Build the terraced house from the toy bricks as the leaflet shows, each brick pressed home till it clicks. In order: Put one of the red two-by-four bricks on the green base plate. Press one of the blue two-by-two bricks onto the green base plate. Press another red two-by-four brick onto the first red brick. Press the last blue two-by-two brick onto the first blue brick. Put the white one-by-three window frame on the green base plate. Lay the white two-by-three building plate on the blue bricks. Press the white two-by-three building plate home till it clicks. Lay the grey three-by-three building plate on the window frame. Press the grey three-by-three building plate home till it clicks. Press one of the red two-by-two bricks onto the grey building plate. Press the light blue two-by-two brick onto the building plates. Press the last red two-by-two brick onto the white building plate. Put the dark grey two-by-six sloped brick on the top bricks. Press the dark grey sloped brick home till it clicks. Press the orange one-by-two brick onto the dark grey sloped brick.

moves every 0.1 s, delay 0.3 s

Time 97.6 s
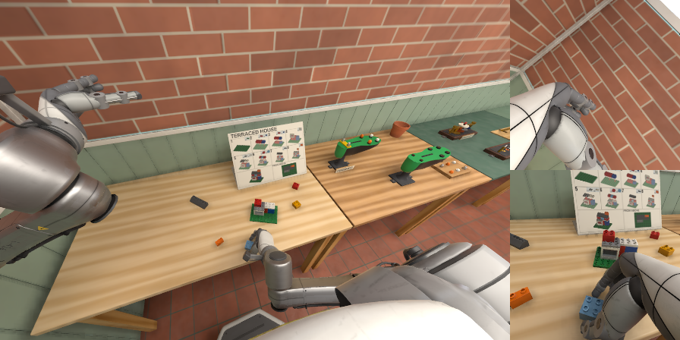C543 R495674324450586514527500596024t514521634i516575636m507547580r489544571e599634278 L425530346542498591591501458104t509510633i525388635m506387635r489387631e363583263

Rt500501500i500497499
Rt501517496i502483495m500500499r500500499
Rt503533489i505469487m500500496r500500497
Rt505543482i508460479
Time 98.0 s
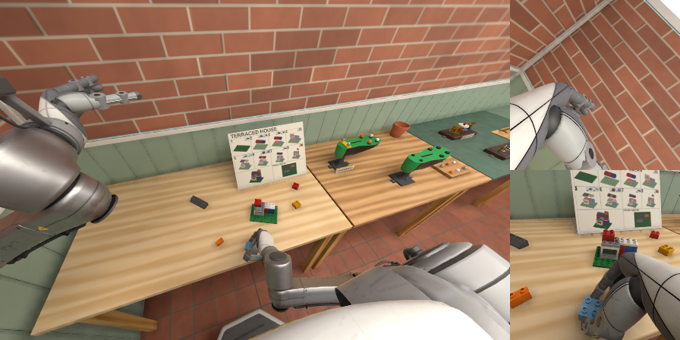C543 R495674324450586514527500596018t514524634i517569636m507547580r489544571e600634278 L425530346542498591591501458104t509510633i525388635m506387635r489387631e363583263

Rt505542483m500500497r500500497
R500498500t505542483i507459478m500500497r500500497
R500492500t505541483m500500497r500500497
R500485499t505542482m500500497r500500497
